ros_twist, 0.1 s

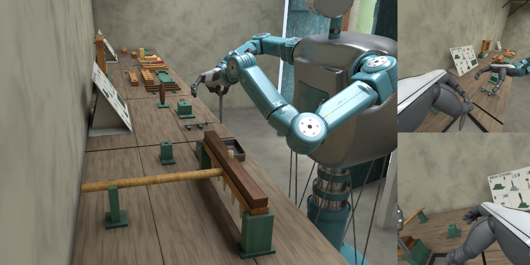R 466 -239 220, 25 78 -57, 95 -30 0, 83, tips 15 -2 124, 22 95 126, 4 96 125. L 461 -81 267, -39 -59 -71, -84 55 1, 4, tips 17 -33 124, 16 -59 125, 7 -45 63. Base. Camera 844 1089 594, -23 -90 -37, -97 25 0

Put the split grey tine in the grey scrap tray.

right_twist: {linear: {x: -0.078, y: -0.180, z: -0.005}, angular: {x: 0.03, y: 0.03, z: -0.15}}
right_gripper: {position: 0.083}
right_thumb: {thumb_x: 0.000, thumb_y: 0.000, thumb_z: 0.000}
right_index: {index_x: 0.000, index_y: 0.000, index_z: 0.000}
right_middle: {middle_x: 0.000, middle_y: 0.000, middle_z: 0.000}
left_twist: {linear: {x: 0.006, y: -0.027, z: -0.197}, angular: {x: -0.02, y: 0.02, z: -0.02}}
left_gripper: {position: 0.000}
left_thumb: {thumb_x: 0.000, thumb_y: 0.000, thumb_z: 0.000}
left_index: {index_x: 0.000, index_y: 0.000, index_z: 0.000}
left_middle: {middle_x: 0.000, middle_y: 0.000, middle_z: 0.000}
cmd_vel: {linear: {x: 0.000, y: 0.000}, angular: {z: 0.00}}
